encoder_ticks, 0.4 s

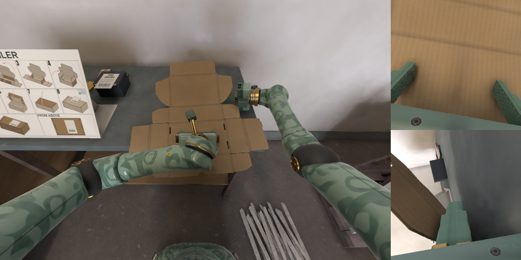R joints 61 10 -10 42 117 -89 25, 691 -109 55, 28 93 -23, 0 -24 -97, 0. L joints 57 11 -76 110 39 -122 118, 515 -6 27, 77 1 -64, 1 -100 0, 110. Torso joints 239. Base. Head 0 52. Camera 184 0 466, 62 0 -78, 0 -100 0
2740,2163,1931,2521,3377,1038,2334,0,2696,2173,1183,3300,2495,659,3395,110,239,0,0,2048,2048,2635

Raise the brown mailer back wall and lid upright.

2743,2162,1931,2519,3377,1038,2335,0,2690,2177,1165,3283,2479,685,3393,110,239,0,0,2048,2048,2636
